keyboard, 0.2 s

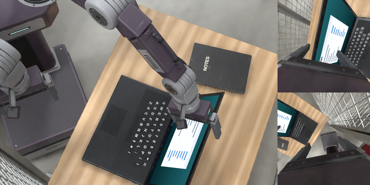R -284 1015 350, 0 100 0, -93 0 -38, 110. L 157 1247 348, 28 93 -22, -86 35 36, 110. Camera 1423, -2 94 35, 100 2 0

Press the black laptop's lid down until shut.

L> a24 r2 w10 i3 j4
